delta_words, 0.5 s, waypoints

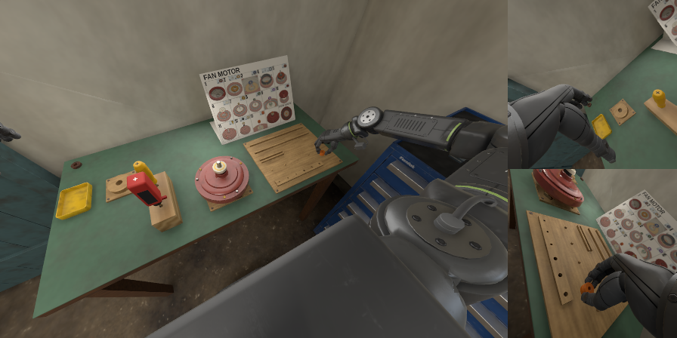R 279 506 468, 0 100 0, -89 0 46, 14, tips 13 26 104, 20 52 105, 6 52 106, -8 35 48, -18 35 44. L -445 221 203, 0 100 0, 46 0 -89, 81, tips 13 10 103, 18 -89 104, 3 -90 105, -11 -90 102, -24 -88 86. Base. Camera 569, 0 80 60, 100 0 0

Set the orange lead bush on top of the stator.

R left 122 up 38 near 32 ccw 2 close 14t501517494i499492497m499490496r499501499l500501499 L right 0 tipaway 0 B500500500
